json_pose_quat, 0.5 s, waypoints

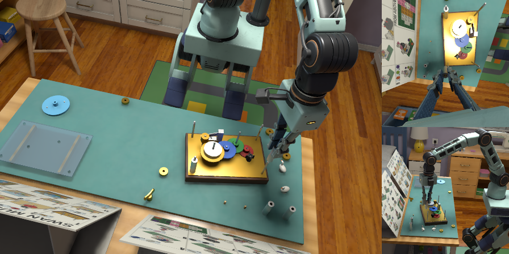R 528 221 191, 1 0 -100, -90 -43 -1, 14. Base. Camera 980 57 772, -61 -7 -79, -22 97 9
{"arm": {"position": [0.528, 0.221, 0.191], "rotation": [0.003, -0.846, 0.533, -0.003], "gripper": 0.014}, "base": [0.000, 0.000, 0.000]}

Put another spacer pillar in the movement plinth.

{"arm": {"position": [0.516, 0.224, 0.184], "rotation": [0.000, -0.854, 0.520, 0.001], "gripper": 0.000}}
